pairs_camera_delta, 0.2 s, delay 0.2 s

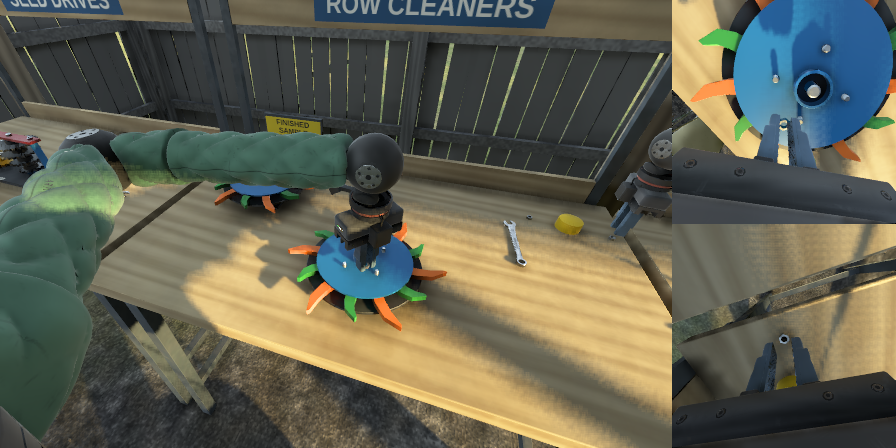R 695 8 747, 1 78 63, -39 58 -71, 21. L 57 73 583, 1 78 63, 88 -30 36, 12. Base. Camera 518, 0 -78 -63

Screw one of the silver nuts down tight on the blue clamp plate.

R: position x=+0 y=+0 z=+0 | L: position x=-41 y=-15 z=+24 rotation rx=+0.3 ry=-5.8 rz=-4.2 grip=-12 | base forward=+0 left=+0 turn_left=+0.0
